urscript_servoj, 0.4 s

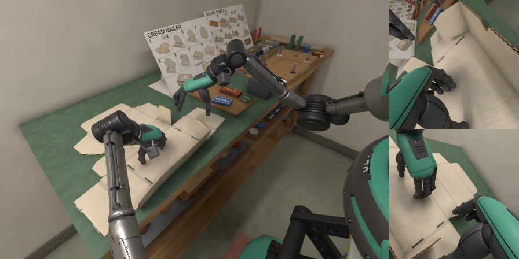R joints 40 25 -24 111 33 -88 9, 538 -120 113, 7 0 -100, 90 43 6, 84, tips 15 -3 125, 21 95 127, 4 97 125, -12 97 122, -28 98 106. L joints 57 21 -45 74 71 -72 -58, 579 45 17, 17 1 -99, -7 100 0, 64, tips 13 -8 124, 19 -87 124, 4 -88 125, -12 -89 121, -28 -90 109. Torso joints 249. Base. Camera 213 290 477, 47 -60 -65, -79 -61 -1
servoj([0.6929, 0.4283, -0.4128, 1.9406, 0.5789, -1.5394, 0.1603]) # right
rq_move(32) # right
set_thumb([0.015, -0.003, 0.125]) # right
set_index([0.021, 0.095, 0.127]) # right
set_middle([0.004, 0.097, 0.125]) # right
set_ring([-0.012, 0.097, 0.122]) # right
set_little([-0.028, 0.098, 0.106]) # right
servoj([0.9862, 0.3696, -0.7803, 1.2935, 1.2337, -1.2612, -1.0050]) # left
rq_move(84) # left
set_thumb([0.013, -0.008, 0.124]) # left
set_index([0.019, -0.087, 0.124]) # left
set_middle([0.004, -0.088, 0.125]) # left
set_ring([-0.012, -0.089, 0.121]) # left
set_little([-0.028, -0.090, 0.109]) # left
set_torso([0.249])
set_base([0.000, 0.000, 0.0000])

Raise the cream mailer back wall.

servoj([0.8070, 0.4238, -0.4100, 1.6894, 0.8316, -1.4132, -0.2535]) # right
rq_move(68) # right
set_thumb([0.015, 0.007, 0.125]) # right
set_index([0.021, 0.094, 0.126]) # right
set_middle([0.004, 0.090, 0.125]) # right
set_ring([-0.012, 0.090, 0.122]) # right
set_little([-0.028, 0.092, 0.108]) # right
servoj([0.9760, 0.3583, -0.7944, 1.2463, 1.2264, -1.2502, -1.0353]) # left
rq_move(79) # left
set_thumb([0.015, -0.007, 0.124]) # left
set_index([0.021, -0.087, 0.126]) # left
set_middle([0.004, -0.087, 0.125]) # left
set_torso([0.248])
set_base([0.000, 0.000, 0.0001])
